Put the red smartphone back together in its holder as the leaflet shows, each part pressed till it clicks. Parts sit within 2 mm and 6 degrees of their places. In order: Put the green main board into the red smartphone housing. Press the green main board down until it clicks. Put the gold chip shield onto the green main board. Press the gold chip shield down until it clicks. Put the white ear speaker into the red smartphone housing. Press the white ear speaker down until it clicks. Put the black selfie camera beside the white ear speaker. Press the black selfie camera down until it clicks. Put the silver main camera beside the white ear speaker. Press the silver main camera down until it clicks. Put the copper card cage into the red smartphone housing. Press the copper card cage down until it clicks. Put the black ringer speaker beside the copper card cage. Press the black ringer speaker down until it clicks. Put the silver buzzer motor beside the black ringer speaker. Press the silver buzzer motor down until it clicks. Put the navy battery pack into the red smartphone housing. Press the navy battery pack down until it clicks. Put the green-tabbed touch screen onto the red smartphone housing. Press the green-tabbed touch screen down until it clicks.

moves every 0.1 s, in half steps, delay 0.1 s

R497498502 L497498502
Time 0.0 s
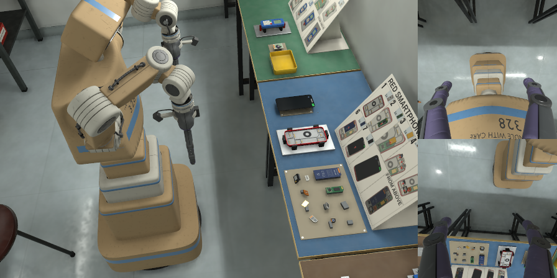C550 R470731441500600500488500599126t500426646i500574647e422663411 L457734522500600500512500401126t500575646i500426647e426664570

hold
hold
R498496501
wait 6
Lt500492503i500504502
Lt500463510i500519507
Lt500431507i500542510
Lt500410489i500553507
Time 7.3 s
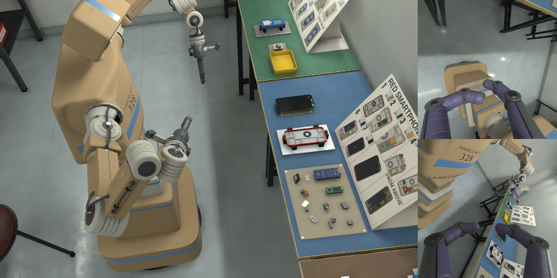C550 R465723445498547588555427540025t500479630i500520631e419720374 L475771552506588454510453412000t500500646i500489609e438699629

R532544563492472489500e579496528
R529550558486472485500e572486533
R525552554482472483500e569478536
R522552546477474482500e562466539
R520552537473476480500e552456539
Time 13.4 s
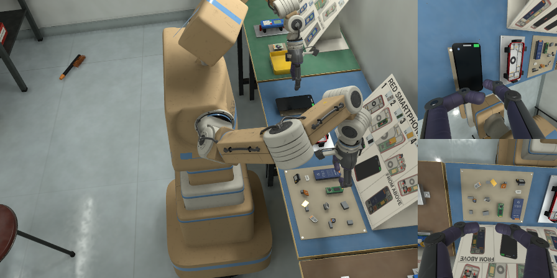C550 R579757419499600500492500600025t500479630i500520631e532679391 L566772534504588454507453412000t500500646i500489609e532699612

R519608546 L496556495
R516618545 L498554494
R515616544500500497500e560572520 L498536497
R512596536 L497516500499498498500
R508574527 L497504500
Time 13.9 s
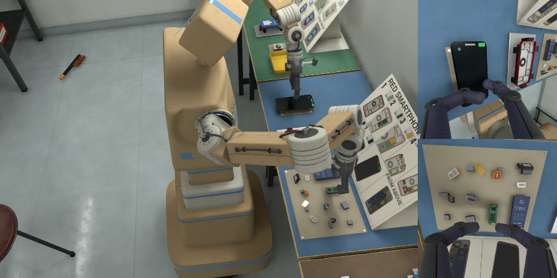C550 R584785430499600499492501600025t500479630i500520631e545692396 L566783533504588454507453412000t500500646i500489609e535705611

R502544516e523544508 L497498500
R499520506e513532500
hold
hold
R498498501
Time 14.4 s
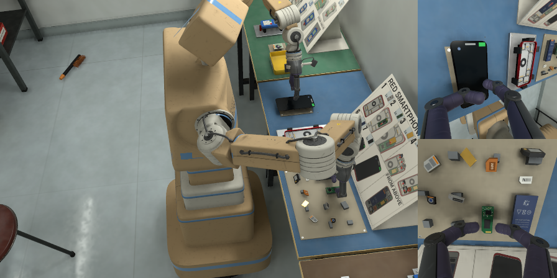C550 R585793432500600500492500600025t500479630i500520631e551701397 L566784532504588453507453412000t500500646i500489609e535706611

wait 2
R497506500
R497514500
R497518500
R498516501
R498510501
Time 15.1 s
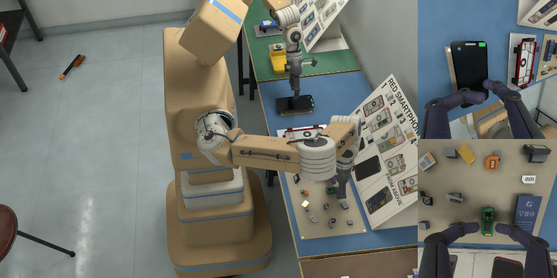C550 R585796432500600500492500600025t500479630i500520631e551703397 L566784532504588453507453412000t500500646i500489609e535706611

R497506500
hold
hold
hold
Rt500505500i500495500
hold
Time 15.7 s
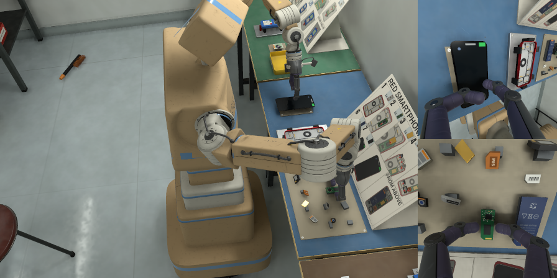C550 R585798432500600500492500600025t500479630i500520631e552704397 L566784532504588453507453412000t500500646i500489609e535706611

Rt500505500i500495500
Rt500498500i500498500
Rt500500499i500497499
Rt500502498i500495497
R498496501
R498490501t500503499i500495498
R497480502i500495498
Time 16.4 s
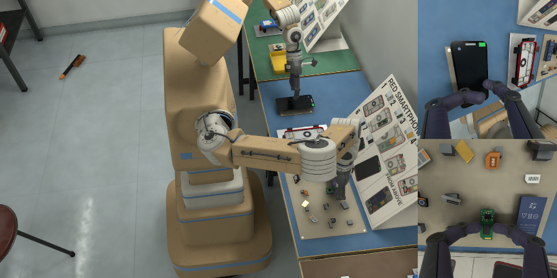C550 R585798432500600500492500600016t500482630i500515630e552704397 L566784532504588453507453412000t500500646i500489609e535706611

R497468502t500504498i500494498
R493454518t500505498i500493497
R488442541t500506497i500492496
R480450573
R471472604
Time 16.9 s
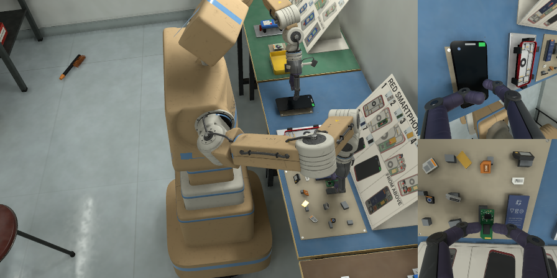C550 R584790436500600500492500600016t500483630i500515630e551699398 L566784532504588453507453412000t500500646i500489609e535706611

R467492622e527488590
R464498629
R463498628
R463498628
R468502611
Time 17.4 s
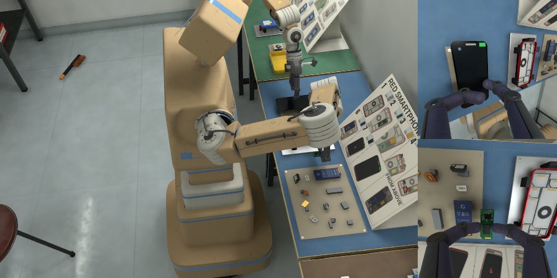C550 R577786466500600499492501600016t500483630i500515630e556696420 L566784533504588453507453412000t500500646i500489609e535706611

R475510586
R485516554
R492522523
R495518504
R498508497
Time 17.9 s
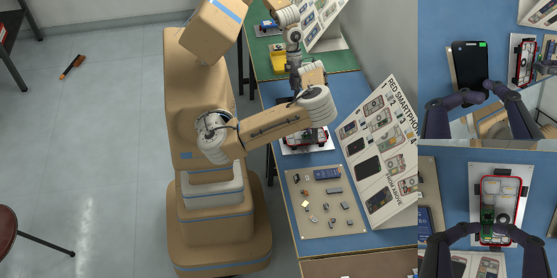C550 R572790485500600499492501600016t500483630i500515630e558700437 L566784533504588453507453412000t500500646i500489609e535706611

hold
hold
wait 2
R498498497
R499498496
hold
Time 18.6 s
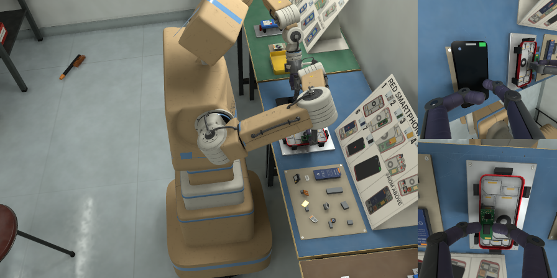C550 R572791485500600500492500600016t500483630i500515630e558701437 L566784533504588453507453412000t500500646i500489609e535706611

hold
hold
R500502500
R501508502
R501510502500502500500
R500508500
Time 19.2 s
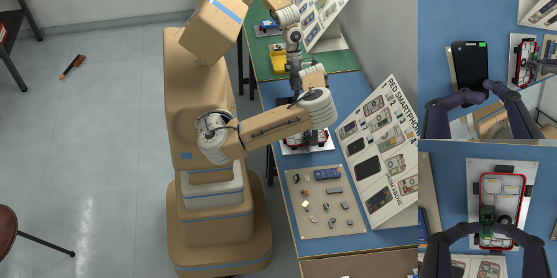C550 R572793485500600500492500600016t500483630i500515630e559701437 L566784533504588453507453412000t500500646i500489609e535706611

R497506500
hold
R496500498
hold
hold
hold
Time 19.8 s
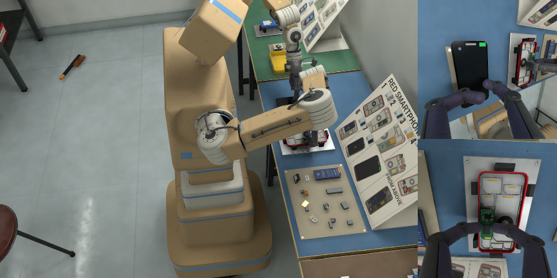C550 R572794485500600500493500600016t500483630i500515630e559703437 L566784533504588453507453412000t500500646i500489609e535706611

R496498498500498500500
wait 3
Rt500503498i500496498
Rt500499500i500499500
Rt500498500i500502500
Rt500496500i500505500
hold
